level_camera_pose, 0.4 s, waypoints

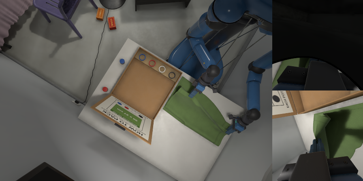R 364 1285 34, -37 70 -60, 37 71 60, 5. L 639 1368 -217, -36 73 -59, -38 -69 -62, 7. Base. Camera 1445, 0 100 5, 100 0 0
R591821258463570440537571560005 L660842196464573441462431438007 B500500500

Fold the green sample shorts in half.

R595831265461567437535574557000 L661846197462569438464427441008
